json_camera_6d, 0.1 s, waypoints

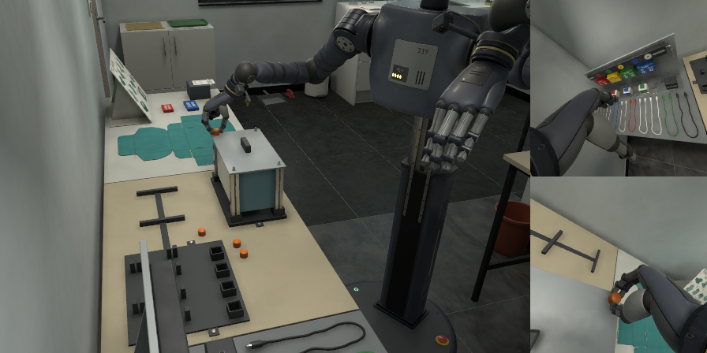R -168 -161 1609, -1 88 48, -100 0 -2, 15, tips 14 31 124, 24 62 126, 6 60 125, -10 43 56, -22 42 51. L 288 -44 738, -1 88 48, 70 -34 63, 96, tips 15 12 123, 21 -106 124, 4 -106 125, -13 -107 122, -28 -104 102. Base. Camera 1638, 1 -88 -48
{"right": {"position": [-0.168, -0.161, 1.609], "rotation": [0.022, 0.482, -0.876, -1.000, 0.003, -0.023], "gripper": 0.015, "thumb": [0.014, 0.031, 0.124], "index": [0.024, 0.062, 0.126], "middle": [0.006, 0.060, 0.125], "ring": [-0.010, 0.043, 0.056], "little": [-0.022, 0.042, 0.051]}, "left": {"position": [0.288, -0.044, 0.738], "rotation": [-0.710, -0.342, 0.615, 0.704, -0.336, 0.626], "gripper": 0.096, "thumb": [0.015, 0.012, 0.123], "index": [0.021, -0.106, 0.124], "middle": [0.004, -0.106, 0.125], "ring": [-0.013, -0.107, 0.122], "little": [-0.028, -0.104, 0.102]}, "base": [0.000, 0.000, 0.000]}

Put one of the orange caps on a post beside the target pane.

{"right": {"position": [-0.168, -0.161, 1.609], "rotation": [0.022, 0.482, -0.876, -1.000, 0.003, -0.024], "gripper": 0.001, "thumb": [0.015, 0.040, 0.122], "index": [0.023, 0.056, 0.124], "middle": [0.006, 0.055, 0.123], "ring": [-0.010, 0.043, 0.056], "little": [-0.021, 0.041, 0.051]}, "left": {"position": [0.288, -0.043, 0.738], "rotation": [-0.710, -0.342, 0.615, 0.704, -0.336, 0.626], "gripper": 0.096, "thumb": [0.015, 0.012, 0.123], "index": [0.021, -0.106, 0.124], "middle": [0.004, -0.106, 0.125], "ring": [-0.013, -0.107, 0.122], "little": [-0.028, -0.104, 0.102]}, "base": [0.000, 0.000, -0.001]}
